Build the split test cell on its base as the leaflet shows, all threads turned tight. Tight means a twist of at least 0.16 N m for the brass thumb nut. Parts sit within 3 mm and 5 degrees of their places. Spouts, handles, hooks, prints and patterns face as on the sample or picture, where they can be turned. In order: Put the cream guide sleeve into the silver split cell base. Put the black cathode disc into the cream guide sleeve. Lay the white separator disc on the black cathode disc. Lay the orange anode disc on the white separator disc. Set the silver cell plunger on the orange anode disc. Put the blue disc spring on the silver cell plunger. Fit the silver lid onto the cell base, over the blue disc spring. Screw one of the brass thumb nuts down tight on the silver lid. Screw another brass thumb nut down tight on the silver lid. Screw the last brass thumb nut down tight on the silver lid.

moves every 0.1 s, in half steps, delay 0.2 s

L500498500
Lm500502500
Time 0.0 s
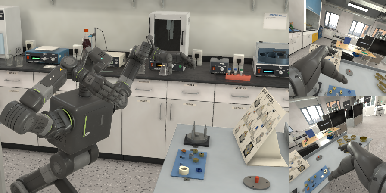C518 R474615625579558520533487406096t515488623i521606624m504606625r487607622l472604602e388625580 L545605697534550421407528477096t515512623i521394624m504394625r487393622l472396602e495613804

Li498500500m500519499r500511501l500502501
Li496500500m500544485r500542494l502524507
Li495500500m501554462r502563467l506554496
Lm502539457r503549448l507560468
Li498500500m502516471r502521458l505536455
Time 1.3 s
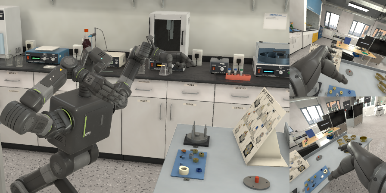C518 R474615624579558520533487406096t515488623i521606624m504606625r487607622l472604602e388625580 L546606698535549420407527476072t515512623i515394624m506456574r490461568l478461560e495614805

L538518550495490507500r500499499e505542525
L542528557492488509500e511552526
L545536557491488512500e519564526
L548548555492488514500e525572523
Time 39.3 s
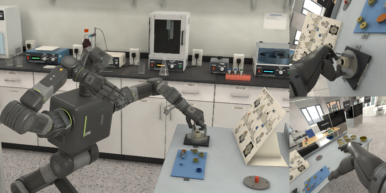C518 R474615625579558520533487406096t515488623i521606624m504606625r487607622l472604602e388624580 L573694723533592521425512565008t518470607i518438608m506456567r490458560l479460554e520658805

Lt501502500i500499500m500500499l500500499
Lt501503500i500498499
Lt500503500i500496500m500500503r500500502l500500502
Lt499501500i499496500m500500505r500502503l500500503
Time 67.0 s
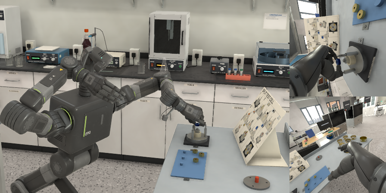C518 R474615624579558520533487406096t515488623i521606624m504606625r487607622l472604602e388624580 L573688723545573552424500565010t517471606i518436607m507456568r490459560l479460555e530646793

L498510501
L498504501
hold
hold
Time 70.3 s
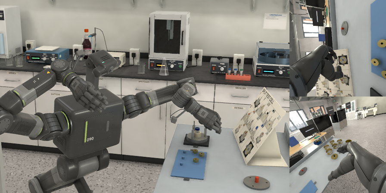C518 R461615596581558497505488401096t515488623i521606624m504606625r487607622l472604602e364624579 L583673663557573537445499584015t517474606i518432608m507457574r490460566l479461559e562643739

hold
hold
hold
hold
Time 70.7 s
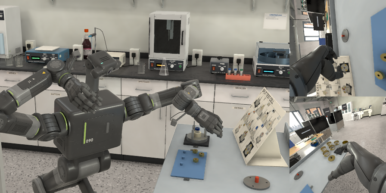C518 R458614595581558494502487401096t515488623i521606624m504606625r487607622l472604602e363624579 L582672659558573536447500585015t517474606i518432608m507457574r490460566l479461559e563643738

hold
hold
hold
L504500495497496502500t500497500i500502500
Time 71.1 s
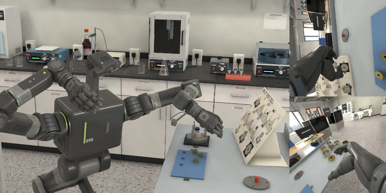C518 R459615595581558495502487401096t515488623i521606624m504606625r487607622l472604602e363624579 L583673658558573536447500585015t517474606i518432608m507457574r490460566l479461559e563643737

L511504487494490501500t500498499i500502499
L519510473489480504500t500498500i500502500
L526514464484472505500i500501500
L532516456479466508500t500499500i500502500m500500497r500500498l500500498
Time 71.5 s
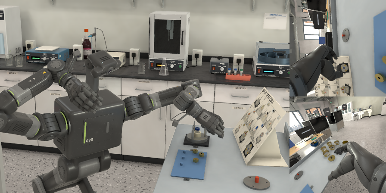C518 R459615595581558494502487401096t515488623i521606624m504606625r487607622l472604602e363624579 L585674656555575537442502582012t517472606i518434607m507457574r490460566l479461559e564642734

L536516454477464509500t500501500i500501500m499500500r500500501l500500501
L536516454477464509500t500500501r500500501l500500501
L535516457478464506500i500499500m500500502e505486441
L535518457478464506500
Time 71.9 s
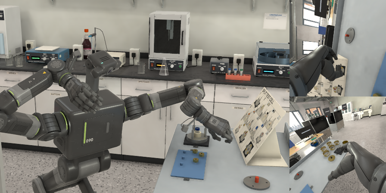C518 R459615595581558494502487401096t515488623i521606624m504606625r487607622l472604602e363624579 L591678648541583537425509565011t517472606i518435607m506457573r490460566l479461560e566639724

L535518457479464508500
L535518457477464509500t500500499
L535516457476464507500
L535516457476464507500
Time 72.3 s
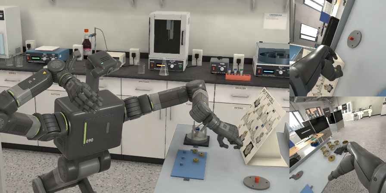C518 R459615595581558494502487401096t515488623i521606624m504606625r487607622l472604602e363624579 L598682639528590533410512543011t517471607i518434607m506457574r490460566l479461560e567638713

L535518457479464508500
L536518458479464508500e497504442
L534518459478464506500
L534516459476464507500
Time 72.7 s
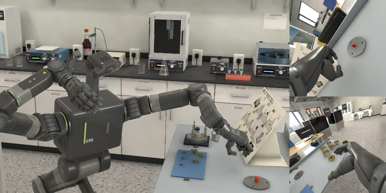C518 R459615595581558494502487401096t515488623i521606624m504606625r487607622l472604602e363624579 L604686630515596525402511518011t517471606i518434607m506457574r490460566l479461560e567640702

L533518458476464507500
L533518458478464506500
L533520458479466508500
L531520461479468508500
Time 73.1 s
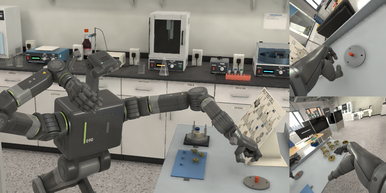C518 R459615595581558494502487401096t515488623i521606624m504606625r487607622l472604602e363624579 L611690621506599513401507492011t517471606i518434607m506457574r490460566l479461560e565642691

L528520468482472506500
L518518478488478503500
L511514487491488501500
L504508495496494500500
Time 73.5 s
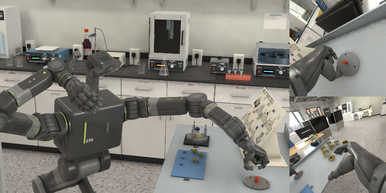C518 R459615594581558494502487401096t515488623i521606624m504606625r487607622l472604602e363624579 L616695614500600502404501472011t517471606i518434607m506457574r490460566l479461560e563646680

hold
hold
hold
hold
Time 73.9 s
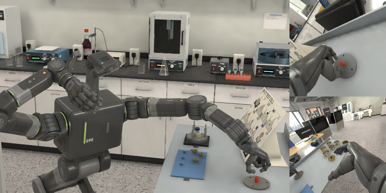C518 R459615595581558495502487401096t515488623i521606624m504606625r487607622l472604602e363624579 L617696613500600500405500470011t517471606i518434607m506457574r490460566l479461560e562647679

hold
L499496503
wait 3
L498506501
L498518501
L498532501e501510497
L501536502
L501530502
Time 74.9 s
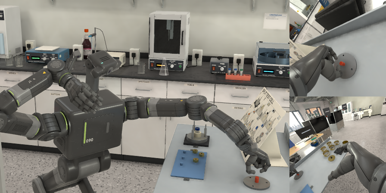C518 R459615595581558495502487401096t515488623i521606624m504606625r487607622l472604602e363624579 L617698613500600500405500470011t517471606i518434607m506457574r490460566l479461560e563648679

L498520501t500498500i500502500
L498508501t500495500i500504500
L498502501i500504500
L498500501i500505500
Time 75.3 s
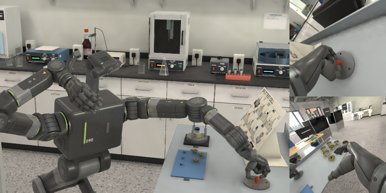C518 R459615595581558495502487401096t515488623i521606624m504606625r487607622l472604602e363624579 L617704613500600500405500470010t517470606i518435607m506457574r490460566l479461560e563650679

Lt500503500i500505500
Lt500503500i500501500
Lt501496497i501504497m500500498r500500498l500500498
Lt501488495i502509494m500500497r500500497
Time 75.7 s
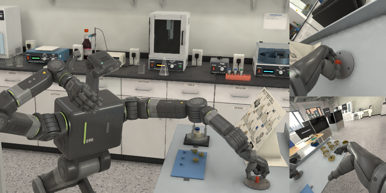C518 R459615595581558495502487401096t515488623i521606624m504606625r487607622l472604602e363624579 L617704613500600500405500470006t517469606i518440608m506457574r490460566l479461560e563650679

L499494503t502484493i503514492m500500497r500500497l501500497
L499490503m500500497r500500497
L499476503t502485493i503515492m500500497r500500497l501499497
L496456500t502484492m500500497r500500497
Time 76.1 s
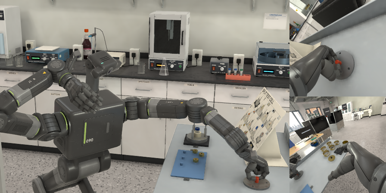C518 R459615594581558495502487401096t515488623i521606624m504606625r487607622l472604602e363624579 L617704613500600500405500470003t518467606i518441607m506457571r490460563l479461557e563650679

L483436503499504498500i504516490m500500497r500500497l500500498
L460426507499510498500t502484491i503516490m500500497r500499497l500500498
L435428512500516500500e508462546
L411436514500520500500m500500497r500499498l500499498e508460551
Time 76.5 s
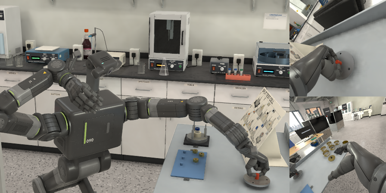C518 R459615594581558495502487401096t515488623i521606624m504606625r487607622l472604602e363624579 L616697613500600500404500472002t518466607i518441608m507456567r490460560l479460554e563646682

L393446515500524500500e507466549
L384452516501526502500e506472550
L385452518501526502500m500499499r500499499l500499499e503476542
L385454518501526502500e500478532
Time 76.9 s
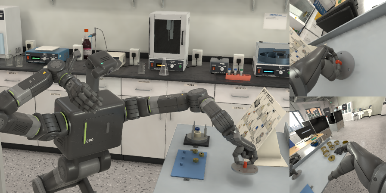C518 R459615595581558495502487401096t515488623i521606624m504606625r487607622l472604602e363624579 L599686616501600500401501485002t518466607i519441609m507456564r490459557l478459552e565639692

L384452516500528500500e498478524
L384452516500528500500r499499499e497478518
L387454517501526502500e495478512
L393454515499526503500e490472503
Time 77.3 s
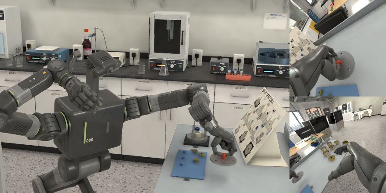C518 R459615595581558495502487401096t515488623i521606624m504606625r487607622l472604602e363624579 L577678619501600500400501503003t518466607i519441609m507455563r490458556l478458551e565635698

L408462512501522502500e490470503
L430470510501516502500e486464499
L456478507501510502500e489472502
Le492480502
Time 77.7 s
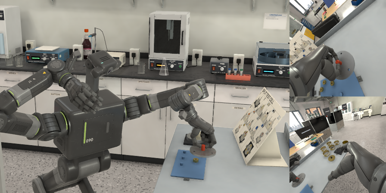C518 R459615594581558495502487401096t515488623i521606624m504606625r487607622l472604602e363624579 L558671622501600500402501519003t517466607i519441609m507455563r490458556l478458551e563630699

L494494501
hold
hold
hold
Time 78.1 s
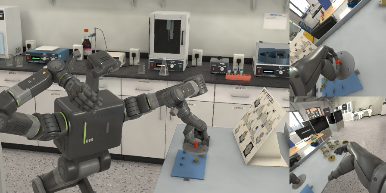C518 R459615595581558495502487401096t515488623i521606624m504606625r487607622l472604602e363624579 L554669622500600500402500522003t517466607i519441609m507455563r490458556l478458551e562627699

hold
B498502504
B492508515
B484517531
B475526546
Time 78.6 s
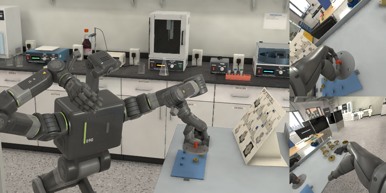C518 R459615595581558495503488401096t515488623i521606624m504606625r487607622l472604602e365624579 L555670623500600501402500521003t517466607i519441609m507455563r490458556l478458551e562627703

B468533558
B463537567
B461538570
B461537570
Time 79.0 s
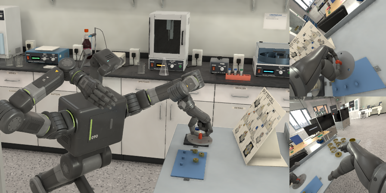C518 R475615616581558507517487402096t515488623i521606624m504606625r487607622l472604602e387624588 L566669658500600500400500507003t517466607i519441609m507455563r490458556l478458551e561627742

B464534565
B469531558
B476525545
B485516529
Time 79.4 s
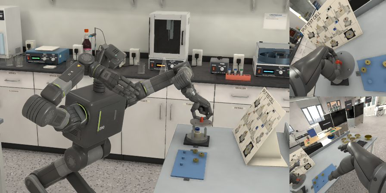C518 R492615649578558523537487408096t515488623i521606624m504606625r487607622l472604602e410624602 L572669707500600500401500486003t517466607i519441609m507455563r490458556l478458551e551627787

B493507513
hold
hold
hold
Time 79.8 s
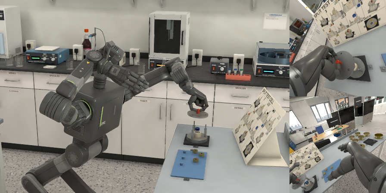C518 R496614662576558528543487411096t515488623i521606624m504606625r487607622l472604602e415625606 L571669726500600500402500479003t517466607i519441609m507455563r490458556l478458551e547627798

hold
hold
hold
hold
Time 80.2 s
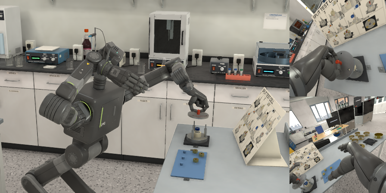C518 R496615660576558529543487411096t515488623i521606624m504606625r487607622l472604602e416624606 L572670725500600500402500479003t517466607i519441609m507455563r490458556l478458551e547627799

hold
hold
hold
L497502499
